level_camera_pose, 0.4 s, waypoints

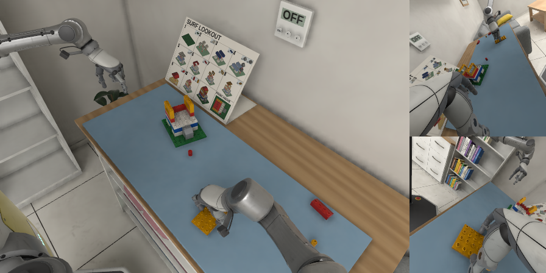R 15 761 393, 0 100 0, -72 0 69, 32, tips 14 17 123, 16 84 125, 7 47 81, -11 44 72. L -346 639 858, 0 100 0, -95 0 30, 52, tips 11 -4 134, 16 -97 135, 7 -47 80, -11 -43 71. Base. Camera 1585, 0 73 69, 100 0 0
R504690348500600500428500569032t500500500i500500500m500500500r500500500 L414660465500600500405500530052t500500500i500500500m500500500r500500500 B500500500

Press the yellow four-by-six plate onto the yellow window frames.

R504691348500600500428500569015t500502500i500496499 Lt500501500m499500499
